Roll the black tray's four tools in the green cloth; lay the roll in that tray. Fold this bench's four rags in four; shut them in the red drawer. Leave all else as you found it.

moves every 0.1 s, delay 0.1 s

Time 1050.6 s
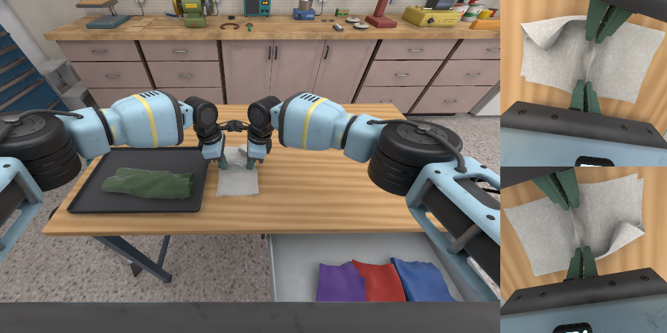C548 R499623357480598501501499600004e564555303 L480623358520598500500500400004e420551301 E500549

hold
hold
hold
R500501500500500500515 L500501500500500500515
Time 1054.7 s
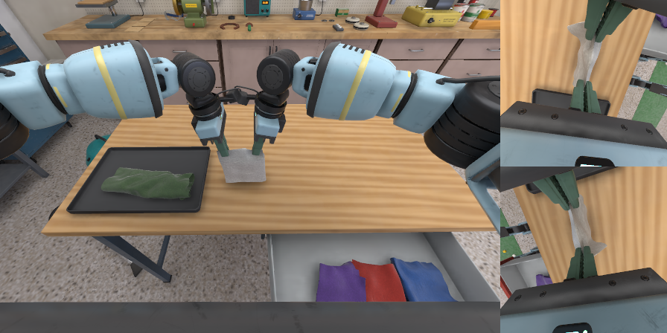C548 R504594342480598499501501600003e582539301 L485594343520598500500500400003e411533298 E500549

R508497478 L508497478e495493497
R507497479 L507497479e497493498
R507498481 L506498480e497495498
R505499485 L505499484e498498499
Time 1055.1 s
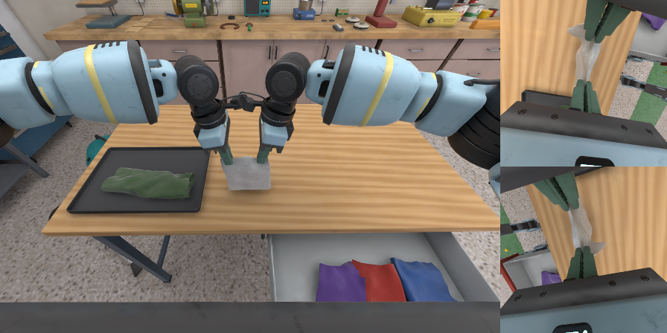C548 R508592333480598499501501600003e589538299 L488592334520598500499500400003e409531298 E500549

R504499489 L504499489e498499499
R502500494 L502501494e498499499
L501500498
hold
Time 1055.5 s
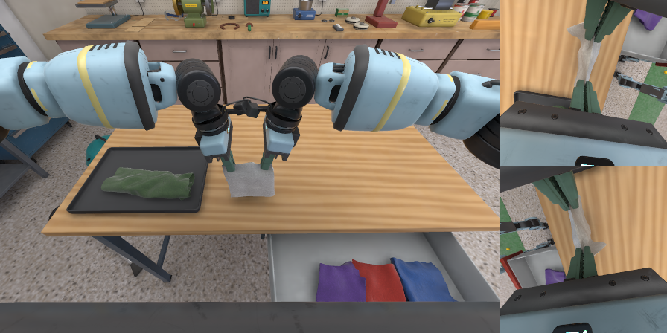C548 R509592329480598499500501600003e591537299 L489592330520598500500500400003e409530297 E500549

hold
hold
hold
hold
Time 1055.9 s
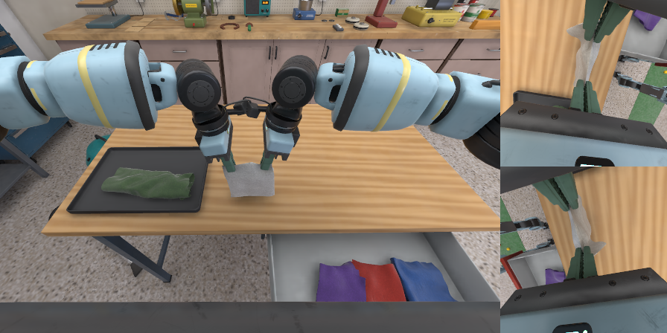C548 R509592329480598499500501600003e591537299 L489592330520598500499500400003e409530297 E500549

R499500500
hold
hold
hold
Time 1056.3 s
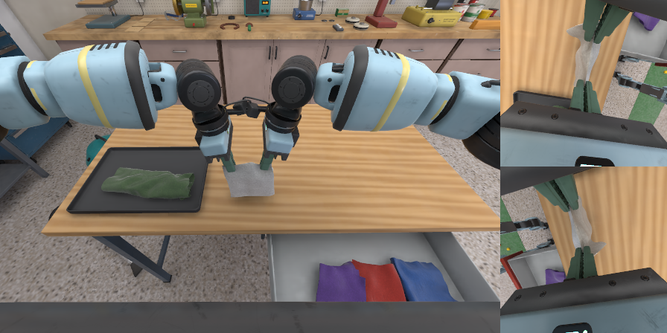C548 R509592329480598499500501600003e591537299 L489592330520598500499500400003e409530297 E500549

hold
hold
hold
B500499500
B500494500
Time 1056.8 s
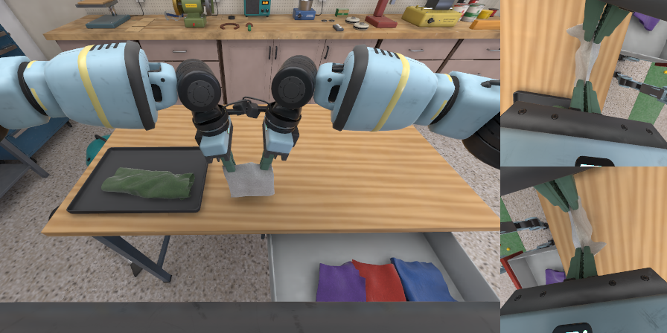C548 R509592329480598499500501600003e591537299 L489592330520598500499500400003e409530297 E500549

B500487500
B500481500
L503500500500500500500 B500475500
B500470500
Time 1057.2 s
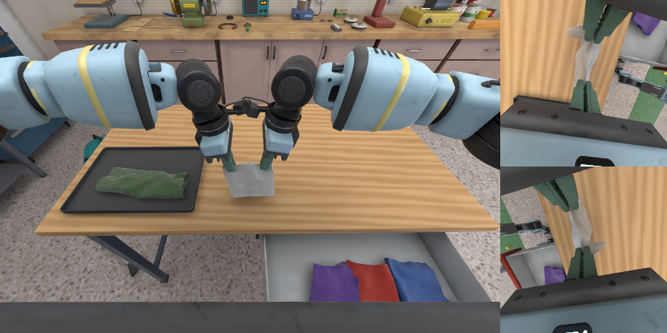C548 R509592329481598499501501600003e589537299 L490592330520598500499500400003e408530297 E500549

B500467500
B500466500
B500467501
B500469501
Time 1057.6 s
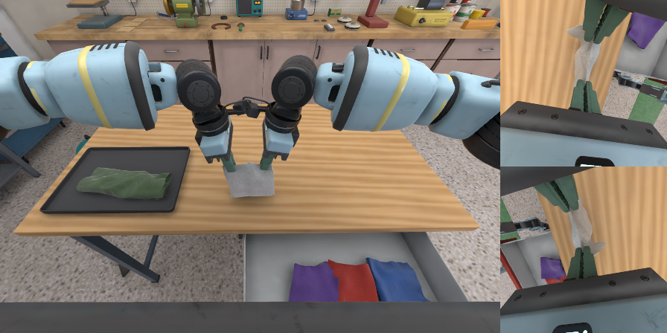C548 R509592329480598499500501600003e590537299 L489592330520598500499500400003e409530297 E500549

B500472500
B500476500
B500481500
B500489500
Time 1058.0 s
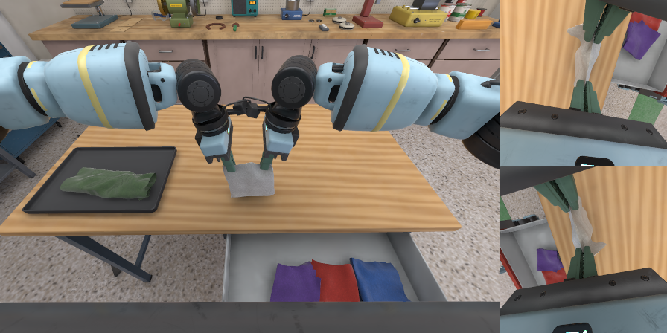C548 R509592329480598499500501600003e590537299 L489592330520598500499500400003e409530297 E500549

B500496500
hold
hold
hold
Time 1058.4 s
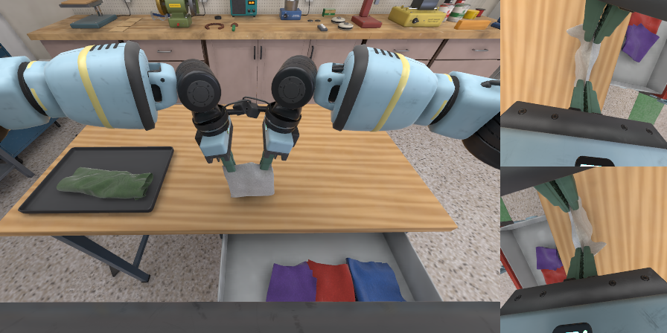C548 R509592329481598499500501600003e591537299 L490592330520598500499500400003e410530297 E500549

hold
hold
hold
R500500494 L500500495
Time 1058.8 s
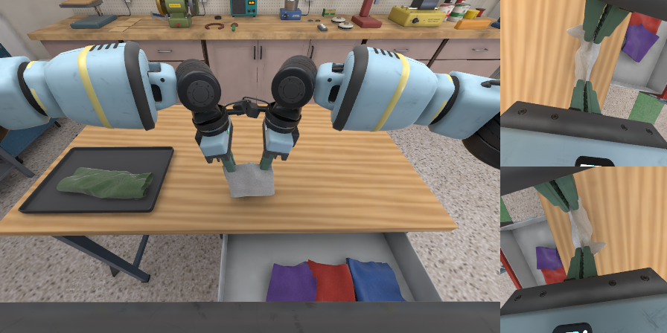C548 R509592328480598499500501600003e591537299 L490592330520598500499500400003e409530297 E500549

R501499488 L501499488
R502499483 L501498483
R502499480 L501499480
R501499477501500500500 L501499476
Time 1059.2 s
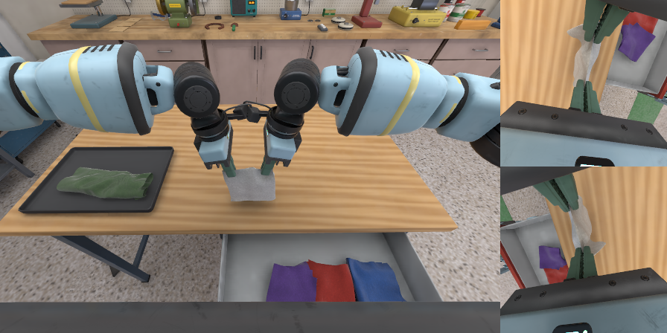C548 R510592321480598499500501600003e594537298 L490592322520598500500500400003e407529297 E500549

R502499475 L502499474500500501500
R502499473 L502499473e497491497
R502499473 L502499473
R502499474e505494497 L502499473499500500500
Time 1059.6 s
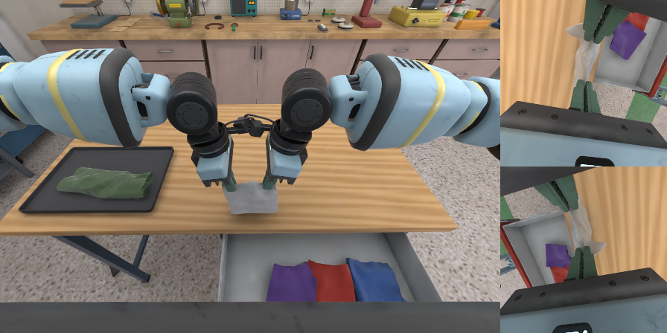C548 R510591311480598500501500600003e597536296 L491592312519598501499501400003e406527295 E500549

R502500475500500499500 L502500475
R501500477 L501500478
R501502479500500500500 L501501479
R501506480 L501506479
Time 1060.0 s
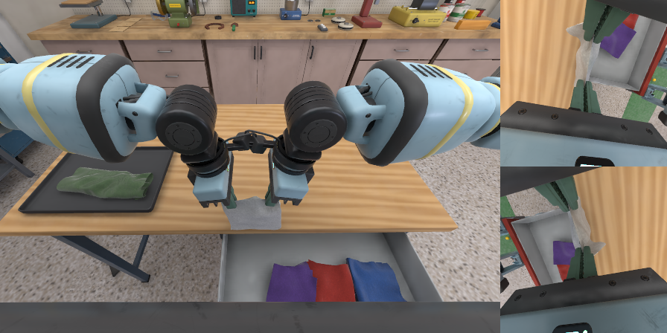C548 R511592300481598500501500600003e599535295 L491592302519598500500500400003e405526295 E500549

R501511480 L502511479
R501516480 L502515479
R501518480 L501517480e505502502
R501519482 L501519482e505504503
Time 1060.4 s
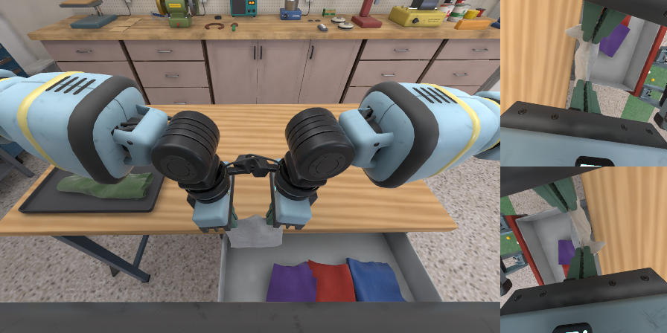C548 R512599291481598500501500600003e599538295 L492599292519598500500500400003e406528296 E500549

R501519485 L501519484
R501517488 L500517487
R500511491 L500510492
L500506495
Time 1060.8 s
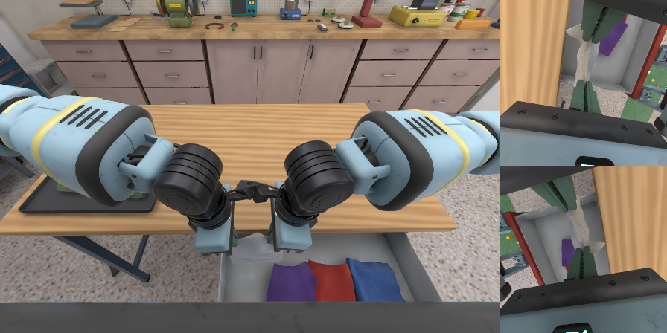C548 R512605286481598500501501600003e599542296 L492605287519598500500500400003e408530297 E500549

R500502498
hold
hold
hold
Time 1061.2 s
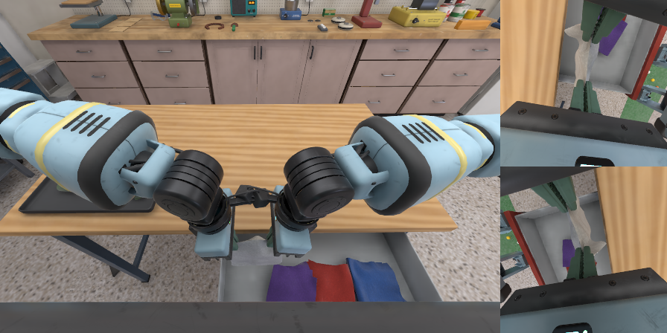C548 R512605286481598500501501600003e599542296 L492605287519598500500500400003e408531297 E500549

hold
R500500500501500500500
hold
hold
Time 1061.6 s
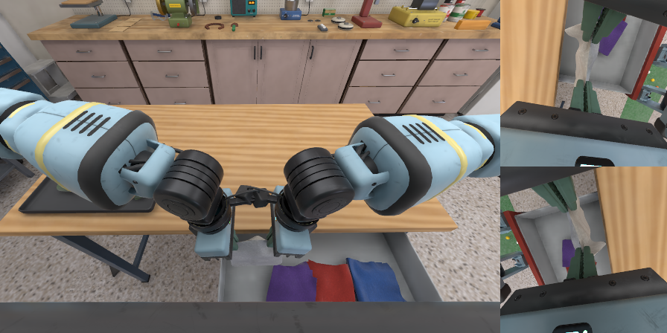C548 R512605286481598500501500600003e599542296 L492605287519598500500500400003e408531297 E500549

hold
hold
hold
R500505501 L499505500
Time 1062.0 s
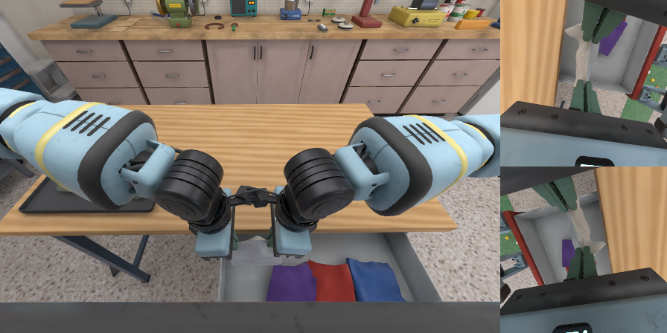C548 R512605286481598500501500600003e599542296 L492605287519598500500500400003e408531297 E500549

R500510501e498503500 L499510501
R499515501e497505501 L498515501
R499517501 L498517501
R499520501 L498519501
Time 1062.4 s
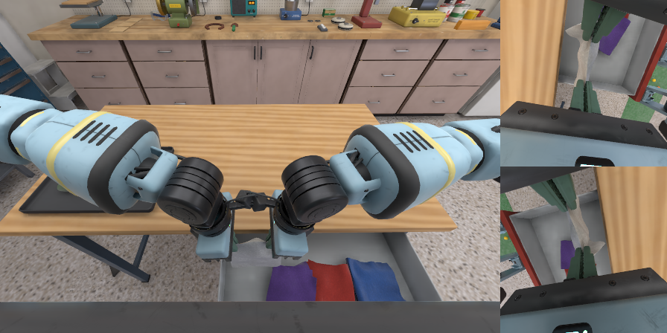C548 R512611286481598500501500600003e598545296 L491611287519598500500500400003e408535298 E500549

R500519503501500499500 L499518503
R501519507503500499500 L500519506502500500500
R500520511505500500500 L500520511505500500500
R500520515506501500500 L500519515506500500500
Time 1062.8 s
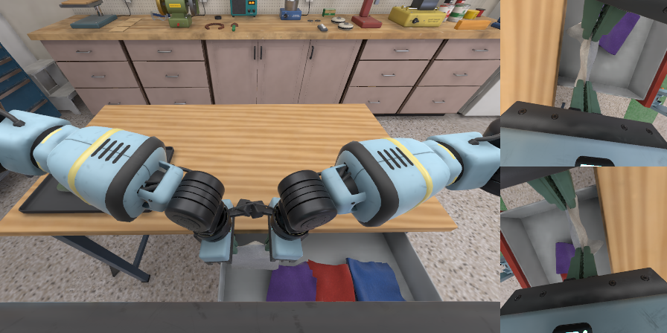C548 R512619289481598504500496600003e597550296 L491619290519598503500503400003e409540298 E500549

R501519516507501500500 L500519516507499500500e504508502
R501518513506501500500 L500519513506499500500e505508502
R500517509505500500500 L500517508505500500500
R500517503503500500500 L500516503503500500500
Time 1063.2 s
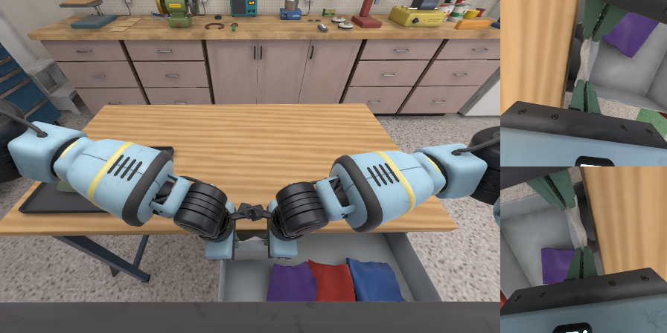C548 R512628295481597513501487599003e596554296 L491628296519598512500512401003e411544299 E500549

R500517499502500500500 L500517499502499500500
R500517497502500500500 L500516497502500500500
R500515497502500500500 L500515496
R500511497 L500511497501500499500
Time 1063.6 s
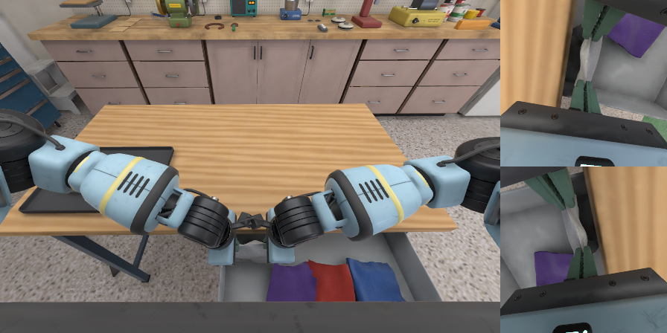C548 R512635293481597515502485599003e596559296 L491635295519597514500514401003e412549299 E500549

R500508498 L500508497
R500505498 L500504499
hold
L500500500
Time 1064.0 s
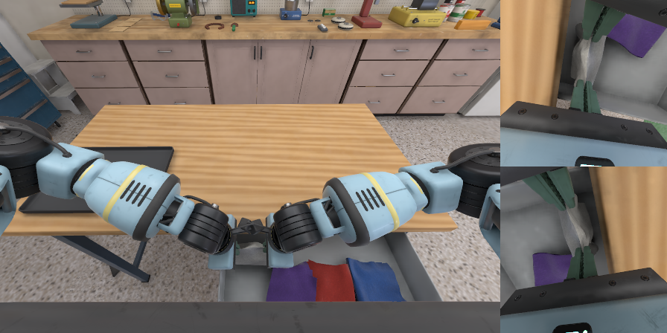C548 R512637293481597515502485599003e595561295 L491636294519597514501515401003e412551299 E500549

hold
hold
R500501498501501500500 L500502497501500500500
R500502495502501500500 L500503494502499500500
R500504491503500500500e496503501 L500504490502499501500
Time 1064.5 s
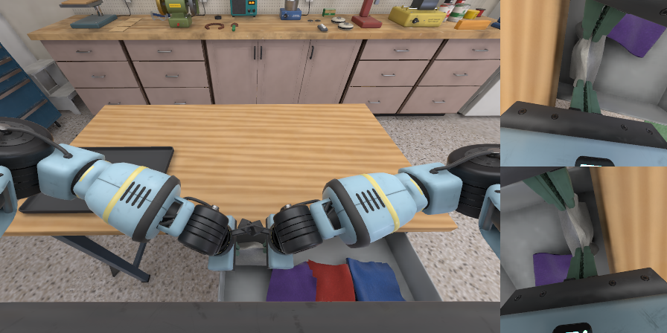C548 R512637292481597516502484599003e595562295 L491637293519597516501516401003e412553299 E500549

R500505489503500500500 L499505489503500501500
R500506488 L500506487503500500500
R500507487502501500500 L500507486e505508500
R500507486 L500507485501500500500
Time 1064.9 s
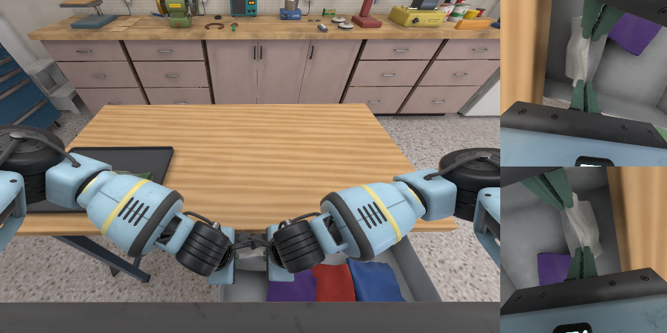C548 R512639287481596520503481598003e594565295 L491640288519596519501519402003e414556299 E500549

R500507486 L500507486
R500508486 L500508486
R500508485 L500508485
R500508484 L500509484
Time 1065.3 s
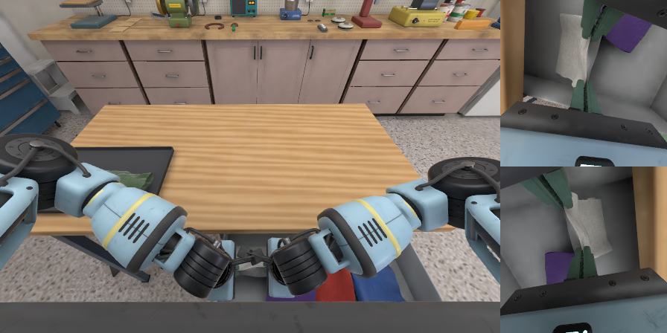C548 R512643280481596520503480598003e592569294 L491643281518596520501520402003e416561299 E500549

R500508484 L500509484
R500509485 L500510484
R500509485 L500510485499500500500
R499510484498499500500 L500510484498500500500e505510498
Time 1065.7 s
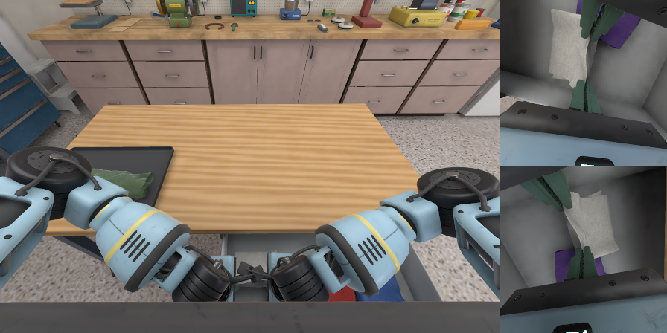C548 R512647273481596520503481598003e591575293 L491648274518597519501519402003e417567298 E500549

R500510484497499499500 L499510484497500500500e504510498
R500509486497500500500 L500509485497500500500e503510498
R500508487497500500500 L500508487497500500500
R500505490497500500500 L500506490497501500500
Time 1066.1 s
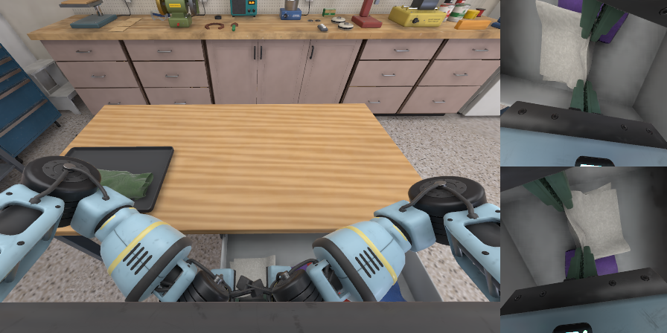C548 R512650268482597516502485599003e590578291 L491651268518597515501515401003e419571297 E500549

R500505491496500500500e498501500 L500505492496501500500
R500504493497499500500 L500503494497500500500
R500503495498499500500 L500503495497500500500
R500502497498500500500
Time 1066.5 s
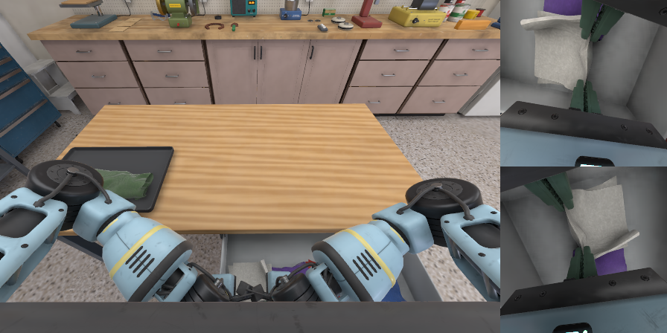C548 R512652264481598511502489599003e589579291 L491653265519598510500510401003e419572296 E500549

hold
hold
R500500499500500500510 L500500499500500500510
R500500498499500500500 L499500498499500500500
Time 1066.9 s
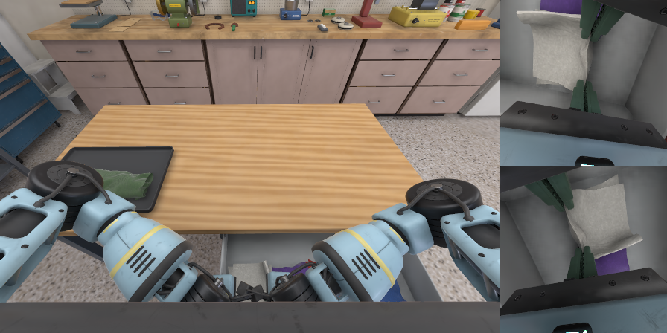C548 R512652264482598510502490599006e589579291 L491653265518598510500510400009e419572296 E500549

R500500497498499500500 L500499497498500500500
R500499496497499500507 L500499497497500499507
R500499495495499500500 L500499495495500499500
R500499493494500500504 L500499493494500500504
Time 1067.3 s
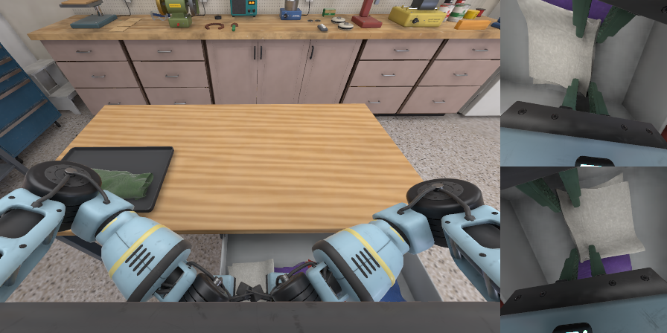C548 R512652262481598505501495600020e590579291 L491653263519598505500505400020e418572296 E500549

R500499491494500500500 L500499491494501500500
R500499488493499500500 L500498489494501500500
R499498486494499500500 L500498487494501500500
R499498485495500501500 L500498485495500500500
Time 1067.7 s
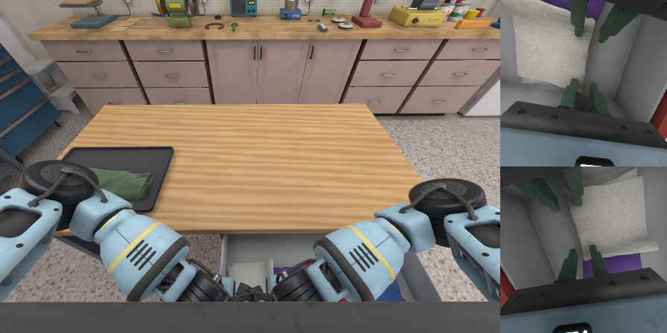C548 R511651257482598496500504600024e590579291 L491652259519598496499496400024e417572296 E500549

R500498485496500501500 L500498485496500500500
R500497487496500500500 L500496486496501500500e504500501
R500494491496499500500 L500493491496501500500
R500490495496499500500 L500490496496500500500
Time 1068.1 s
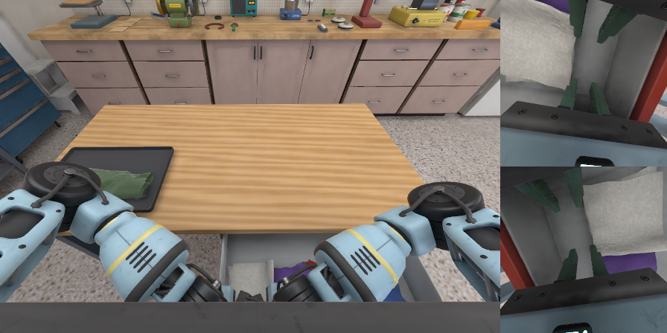C548 R511649252481598490499510599024e590580290 L491650253519598490498490401024e418572296 E500549

R500485498497500500500e500488505 L500485498496500500500
R499481499497500500503 L499481499497500500503
R499480501 L499480501
R500481504499500499503 L500482503500500501500
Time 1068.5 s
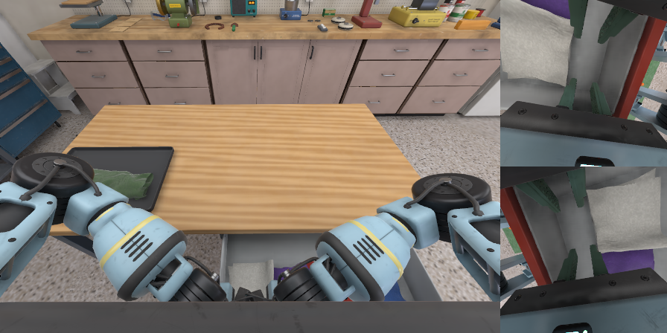C548 R511642252481597486499514599027e590575293 L491643253519597486499486401027e417567298 E500549

R501481509501500499500 L500481508
R501481514502500499500 L499480513502500502500
R502483516502500498500 L498481515502500502500
R502484517502500498500 L498482515502500502503
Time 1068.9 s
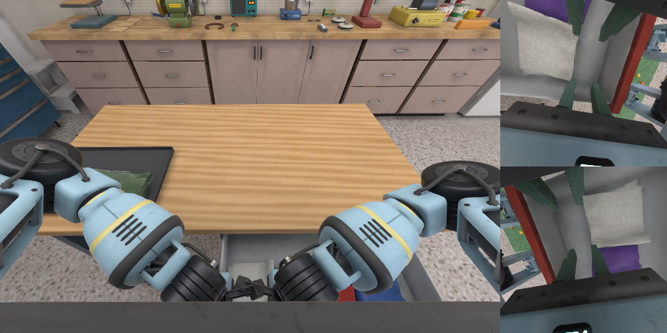C548 R512633258484598488499512599028e591568295 L490634258517598488499488401028e416559299 E500549

R501487516502500498503 L498486513502500502500
R501490513 L499490511
R501495507501500499500 L500495506501500501500
hold
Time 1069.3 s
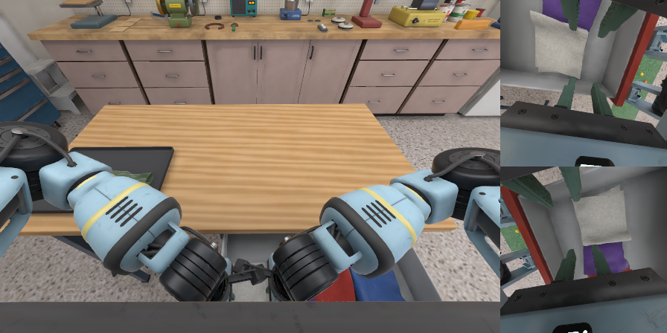C548 R513630262485598490500510600031e592564296 L490630262515598490499490400030e415554300 E500549

hold
L500500500
R500500500
R503498503 L498498503501500500500
R506495507501500500500 L496495507501500500503
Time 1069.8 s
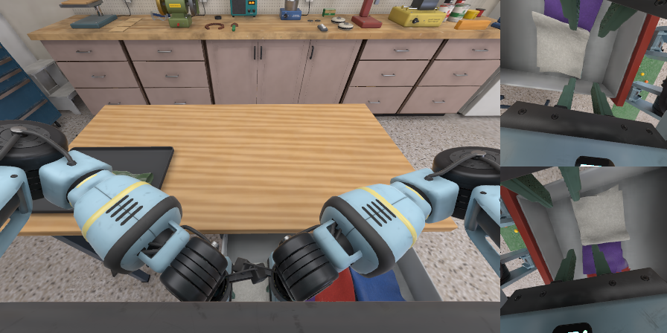C548 R513630262485598490500510600031e592563296 L490630262515598491499491400030e415553300 E500549

R510493512502500500500 L495492511501500501500e494486500
R512492514502500499500 L493491513502500501500
R515489517502501499500 L492490515503500501500
R516488518502500499500e518481495 L491488517502500501503
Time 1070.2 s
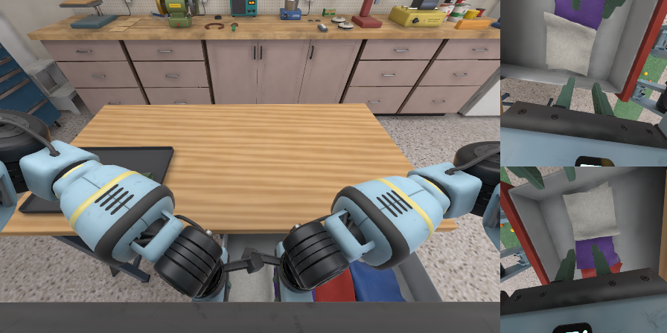C548 R518626268486599493500507600031e598558294 L487626268514599494499494400033e412547299 E500549

R517488520502500498500 L491487518502500501500
R517488520502500498500 L491487518503500502500
R517488520503500499500 L491487518503500502500
R517489518503500499500 L491488517502500501503
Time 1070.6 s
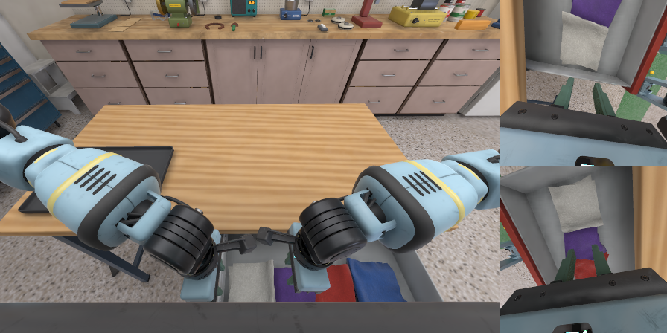C548 R525621277488599497500503600031e607551291 L483620275512599497499497400036e406541297 E500549

R515490517 L492490515502500501500
R513491515501501499500 L493491513502500501500
R510493512502501499500 L494492510502500501500
R507495508 L496494508
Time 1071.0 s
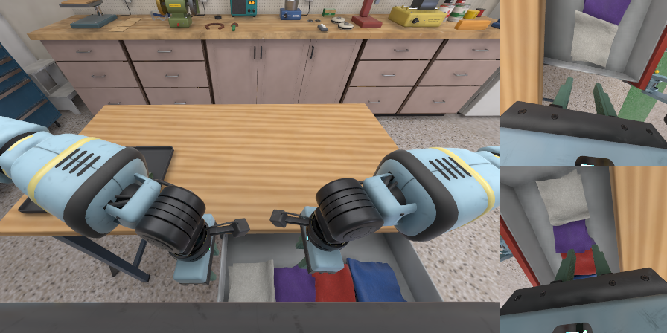C548 R531617283489599500501500600031e612547288 L479615281510599500499500400039e402537295 E500549

R503497504
hold
L500500500
hold
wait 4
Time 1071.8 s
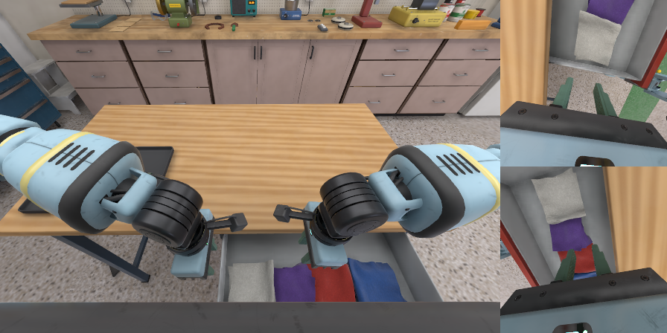C548 R532616284489599500501500600031e613546287 L479615282510599500499500400039e402536295 E500549

hold
R499500500 B497500500
B489499500
B476496500
B464494500
B453493500
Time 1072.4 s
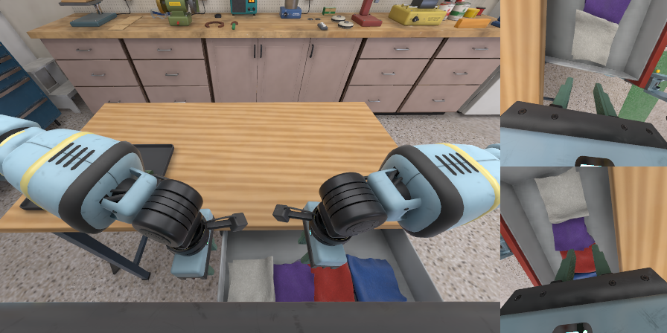C549 R531616284489599500501500600031e614546284 L479615282510599500499500400039e402536291 E500549

B445492499
B439490499
B437490500
B437490500
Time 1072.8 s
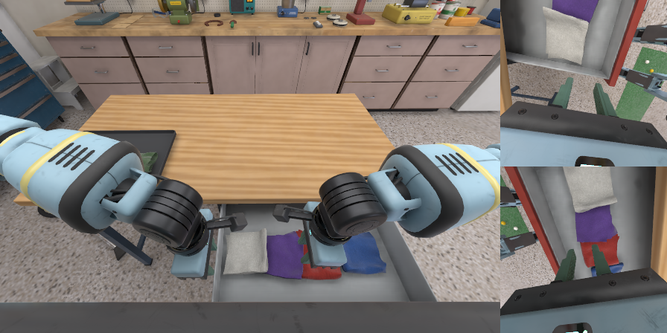C548 R531616284489599500501500600031e614546284 L479615282510599500499500400039e402536291 E500549

B440491499
B445491499
B453492500
B462494500
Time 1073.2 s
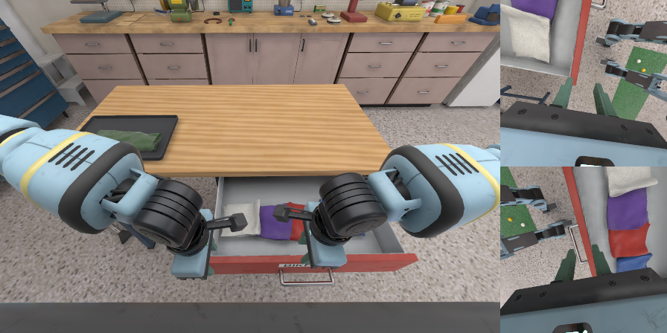C548 R531616284489599500501500600031e613546288 L479615282510599500499500400039e402536296 E500549

B473496500
B486498500
hold
hold
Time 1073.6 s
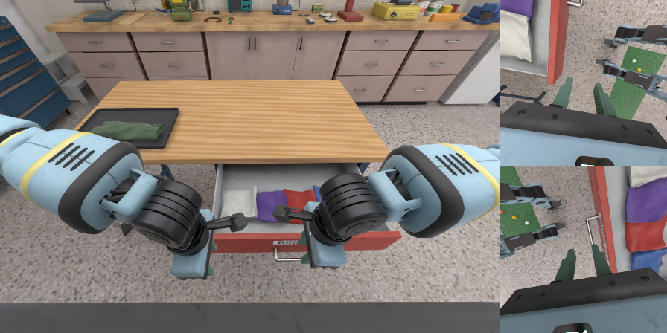C548 R531616284489599501501500600031e613546288 L479615282510599501499501400039e402536296 E500549

hold
hold
hold
hold
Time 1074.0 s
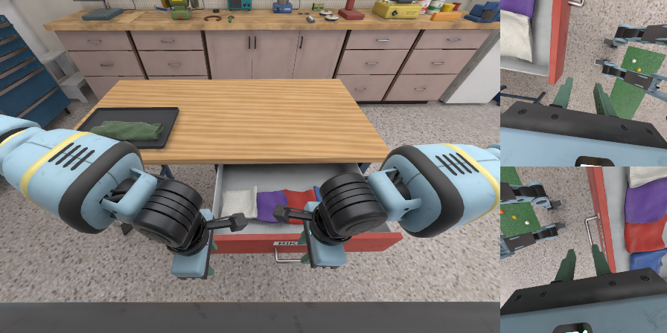C548 R531616284489599500501500600031e613546287 L479615282510599500499500400039e402536295 E500549

hold
R501504501503500499496
R502508502506500499492
R503512503508500498500
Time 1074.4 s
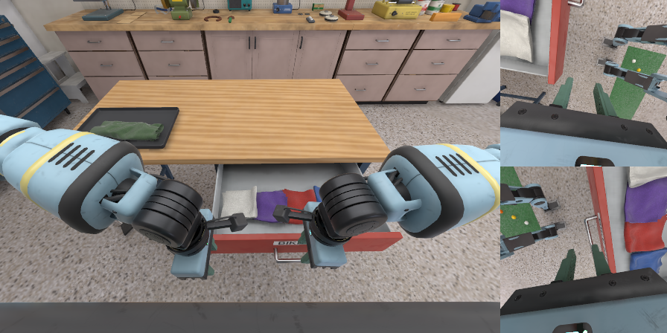C548 R532618284490599504501496600023e613547288 L479615282510599500499500400039e402536295 E500549

R504515504510501498495
R504517505512501497500
R504518505513500497495
R504518505513500497500
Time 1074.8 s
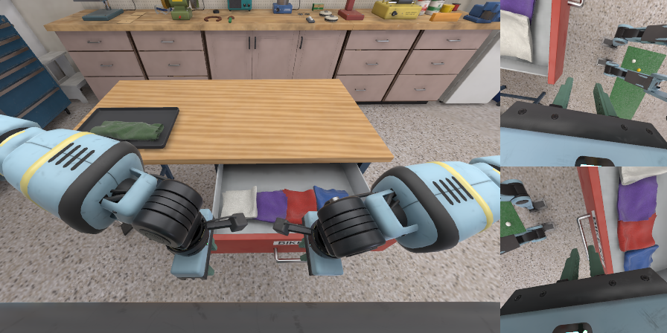C548 R533625286494598521501479598013e610552289 L479615282510599500499500400039e402536295 E500549

R504517506513500498496
R503516506513500498500
R502515506513501498500
R502515507513501498500
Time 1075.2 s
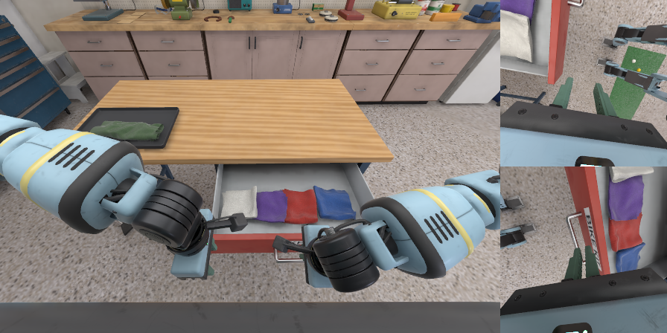C548 R535632289497592539501461592008e607560289 L479615282510599500499500400039e402536295 E500549

R502515508513500498492
R502514509512500498500e490515502
R502513508512501499500e490513502
R501510507510501499500e492512500
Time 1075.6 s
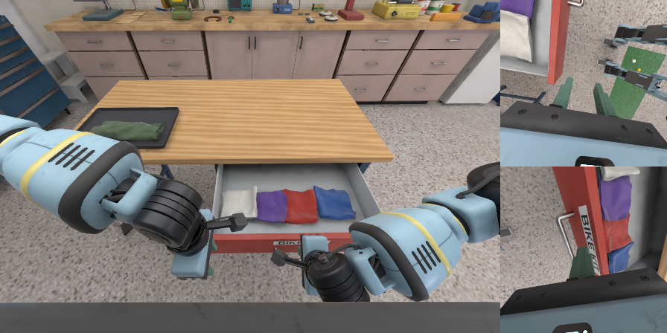C548 R535637292499585553500447585000e603567290 L479615282510599500499500400039e402536295 E500549

R500507505507500499500
R500504503
R501502501501500500500
hold
